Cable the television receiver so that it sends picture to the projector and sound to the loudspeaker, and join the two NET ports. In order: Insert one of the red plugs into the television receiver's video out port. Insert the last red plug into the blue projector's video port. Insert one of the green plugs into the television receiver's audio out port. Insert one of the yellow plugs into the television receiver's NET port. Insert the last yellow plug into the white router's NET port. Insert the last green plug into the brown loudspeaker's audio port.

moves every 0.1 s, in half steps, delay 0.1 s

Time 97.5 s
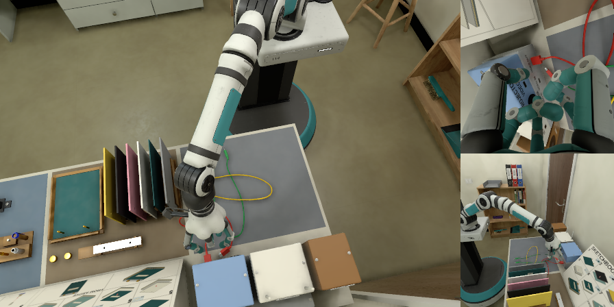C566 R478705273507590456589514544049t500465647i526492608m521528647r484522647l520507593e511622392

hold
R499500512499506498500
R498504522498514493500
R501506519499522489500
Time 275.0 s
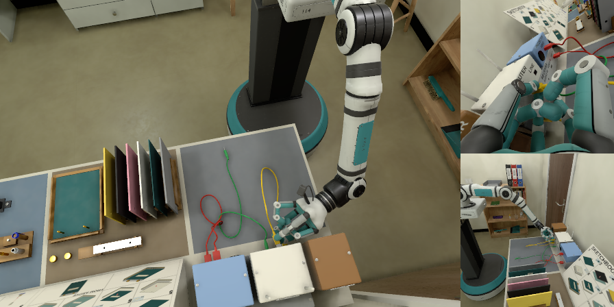C566 R524710278418514445510599510011t500493646i526492608m508515648r493514649l520506593e568624378

R498498499500498492500
R499496498502498486500
hold
R499498496501498498500
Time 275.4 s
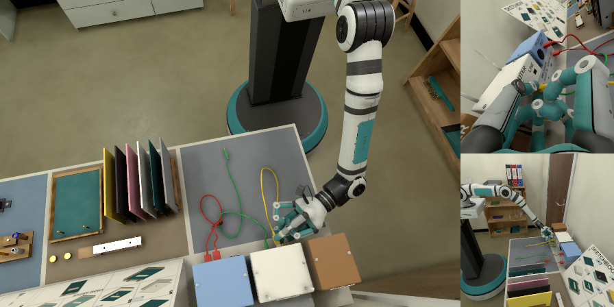C566 R524710277419519444515598511011t500493646i526492608m508515648r493515649l520506593e568620378

R499500496498498506500
R499500496497498512500
R499502496496498515500
R500500494496496513500
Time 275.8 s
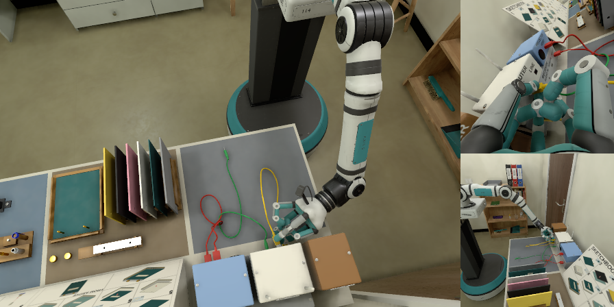C566 R524710277419513443510599510011t500493646i526492608m508515648r493514649l520506593e568625378

R500500494498496508500
hold
R499498496501498496500
R497496495503498490500
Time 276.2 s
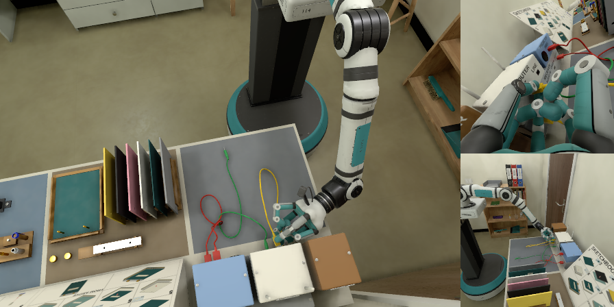C566 R524710276419509442505600509011t500493646i526492608m508515648r493514649l520506593e568626378

R497496495503500490500
hold
R499498498
hold
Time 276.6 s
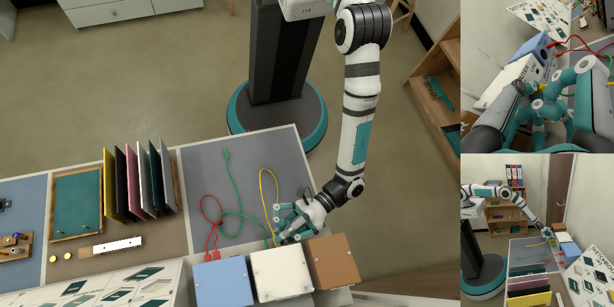C566 R524710276420514442510599510011t500493646i526492608m508515648r493514649l520506593e568624378

hold
R497496495499496496500m499495498
R497496495500494492500
R497496495500494492500m499496499
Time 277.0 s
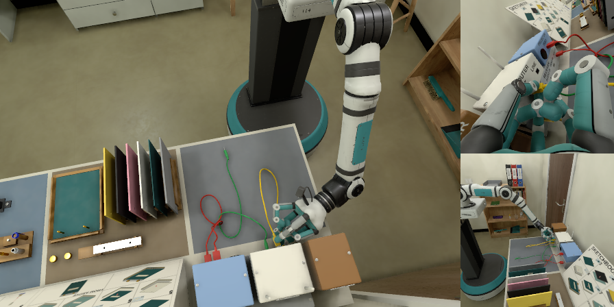C566 R524710276421516441512599510011t500493646i526492608m508515648r494514649l520506593e567621378

R498498493501494498500
R498498493499494504500
R500500494498494508500
R498500493497494512500
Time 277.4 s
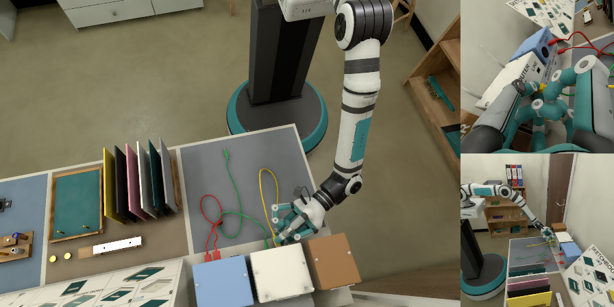C566 R524710276423516438511599511011t500494646i526492608m509516649r494515649l520506593e567621378

R498500493497494512500
R498498491
R496498491
R496496491501498496500
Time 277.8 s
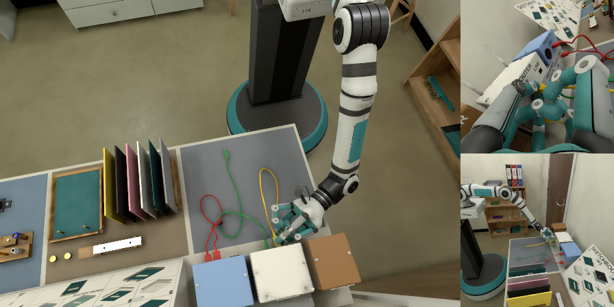C566 R525710276424510436505599510011t500494646i526492608m509516649r495515648l520506593e567624378

R496496493502498492500
R496496493500498494500
hold
R498498493
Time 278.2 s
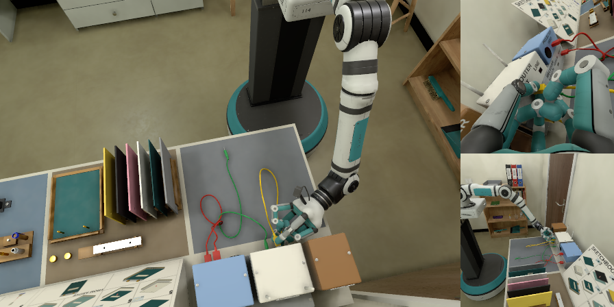C566 R524710275425513436509599511011t500494646i526492608m509516649r495515648l520506593e566621378

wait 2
R497496497
R498496501
R498496501500500500500
hold
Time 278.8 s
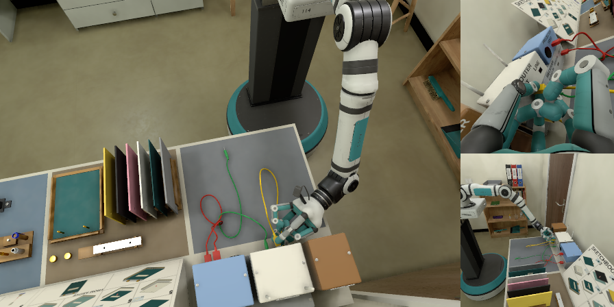C566 R525710276425514436509599511011t500494646i526492608m509517649r495515648l520506593e566621378

hold
hold
Rt500489500m502503500r495506500
Rm503504500
Rt500489500m504506500r495506500
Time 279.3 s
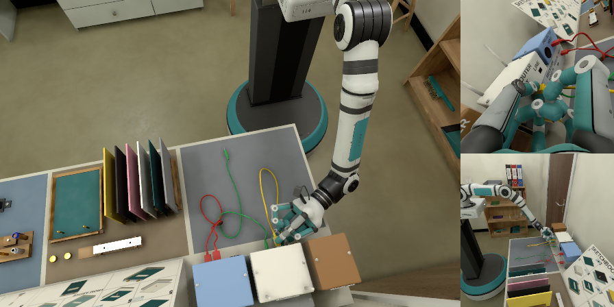C566 R524710276425514436509599511013t500493645i526492608m509517649r494516648l520506593e566620378

Rt500488499m502503501r496506501
Rt500488501m502500499r497501500
Rt500492502r497499499
Rm501498498
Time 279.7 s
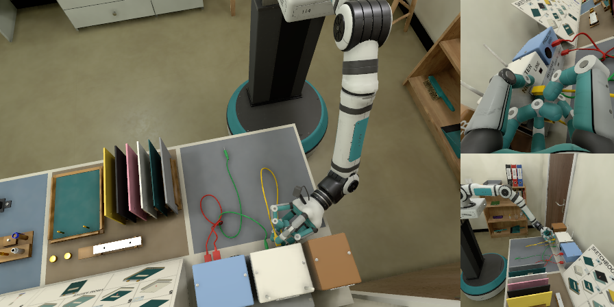C566 R524710275425514436509599511034t500475645i526492608m513521649r488522648l520506593e566620378

Rr498499499
Rm501500499
Rr498499499
Rr497499499
hold
R503498505r496499500
R517494519r496500501
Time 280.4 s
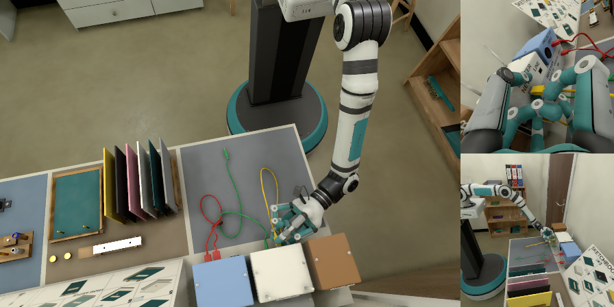C566 R525710276425514436509599511034t500473647i526492608m514520647r486519646l520506593e566620378

R531488540r497501502
R517476567r501501501
R494468590r502501500
R481462599
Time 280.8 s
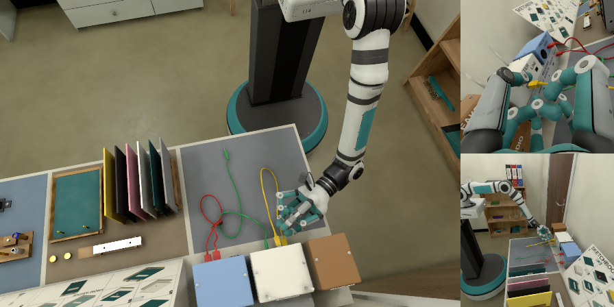C566 R528705289425514435509599511035t500473647i526492608m514520647r484520647l520506593e569608380

R479462598501500498500r502500499
R481468576501498490500
R483476547503496480500
R486484521506494472500
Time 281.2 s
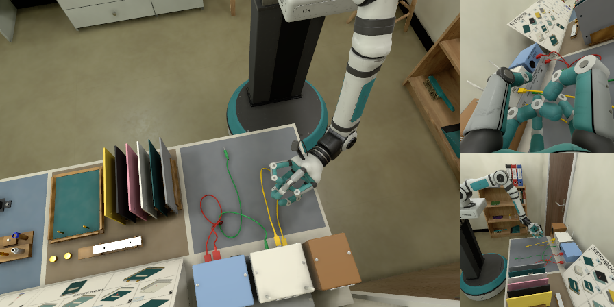C566 R524699305428520434516598512034t500473647i526492608m514520647r486520646l520506593e566591384

R491490502505492466500
R493492494504494464500
R493492494504494464500
R493494494504496464500
